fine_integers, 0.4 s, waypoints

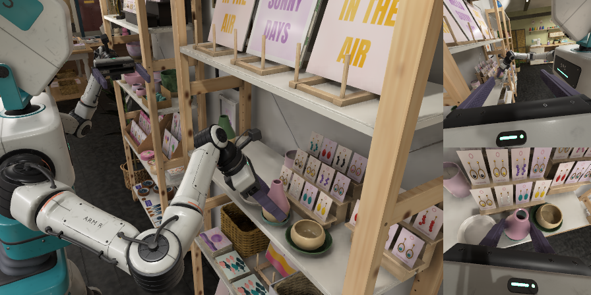R 584 -348 45, 58 -23 -78, -37 -93 0, 67. L 365 170 285, 3 -99 -14, -100 -4 3, 128. Camera 132 -918 582, 41 79 -45, 88 -47 -2
58404,-34845,4480,28002,-5279,9847,6700,36530,17045,28499,13519,-12686,11408,12800

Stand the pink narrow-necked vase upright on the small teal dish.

58398,-34825,4481,27991,-5281,9865,8599,36505,17051,28506,13516,-12688,11410,12800
